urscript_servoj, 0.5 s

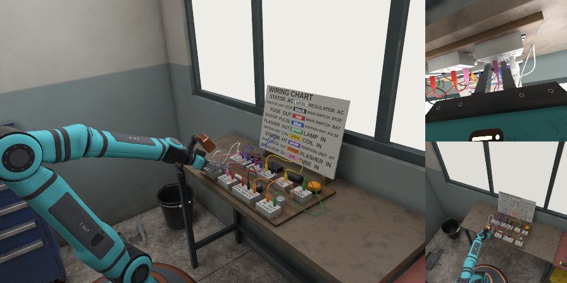R joints 14 -26 143 -66 24 80, 483 -190 58, 62 -54 -57, 65 76 0, 20. Base. Camera -547 -692 658, 83 40 -39, 40 -91 -10
servoj([0.2429, -0.4510, 2.4958, -1.1500, 0.4202, 1.3966])
rq_move(208)
set_base([0.000, 0.000, 0.0000])

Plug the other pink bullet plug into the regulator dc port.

servoj([0.2257, -0.5291, 2.4551, -0.9388, 0.4914, 1.1688])
set_base([0.000, 0.000, -0.0001])
